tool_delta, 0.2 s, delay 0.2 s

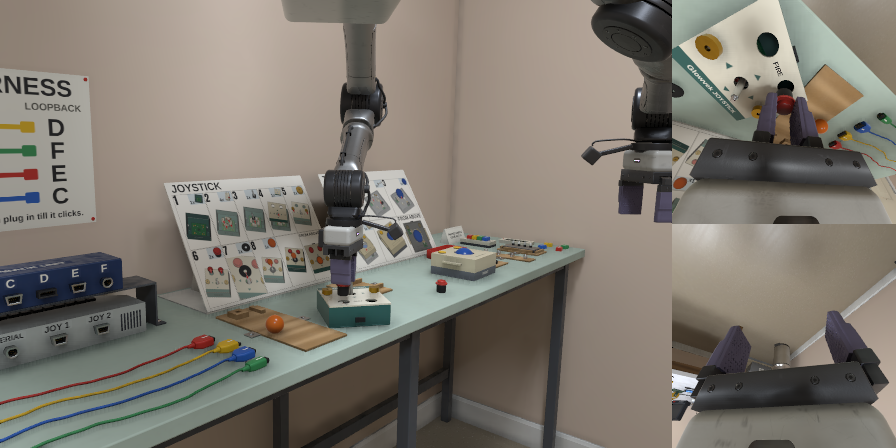R 538 114 938, 0 100 0, -5 0 100, 94. L 17 264 1051, 0 100 0, -33 0 -95, 20. Base. Camera 362, 0 15 99, 100 -1 0

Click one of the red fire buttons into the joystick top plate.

R500501500 L503502504500500498493 B500500500
